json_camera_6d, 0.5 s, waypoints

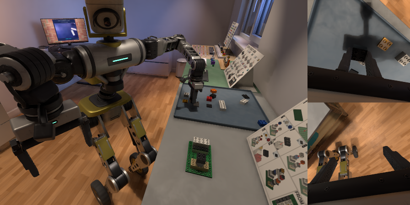R -213 122 367, -1 86 51, -70 36 -61, 110. L 234 -20 924, -1 86 51, -10 -51 85, 31. Base. Camera 520, 1 -86 -51
{"right": {"position": [-0.213, 0.122, 0.367], "rotation": [0.710, 0.368, -0.601, -0.704, 0.360, -0.612], "gripper": 0.110}, "left": {"position": [0.234, -0.020, 0.924], "rotation": [-0.995, 0.044, -0.088, -0.098, -0.511, 0.854], "gripper": 0.031}, "base": [0.000, 0.000, 0.000]}

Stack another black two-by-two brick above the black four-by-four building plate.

{"right": {"position": [-0.213, 0.122, 0.366], "rotation": [0.710, 0.367, -0.601, -0.704, 0.361, -0.611], "gripper": 0.110}, "left": {"position": [0.215, 0.044, 0.742], "rotation": [-0.993, -0.068, 0.100, 0.120, -0.508, 0.853], "gripper": 0.020}, "base": [0.000, 0.000, 0.000]}
